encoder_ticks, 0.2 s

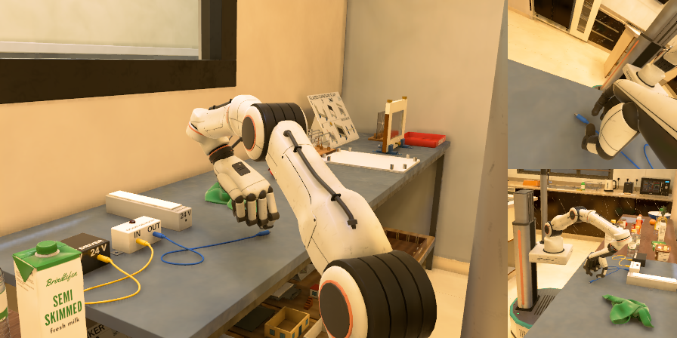R joints 44 55 47 -74 140 107, 439 -510 27, -4 -16 -99, -92 39 -2, 10, tips 25 44 155, 25 89 156, 9 62 105, -14 57 94, -30 55 85. Torso joints 371. Base. Camera -11 569 456, 38 -90 -23, -92 -39 2
2548,2673,2582,1206,3637,3268,10,25,44,155,25,89,156,9,62,105,-14,57,94,-30,55,85,371,0,0,2048

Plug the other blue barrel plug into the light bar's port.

2553,2679,2575,1206,3639,3263,10,25,45,155,25,88,156,9,62,105,-14,57,94,-30,56,84,370,0,0,2048
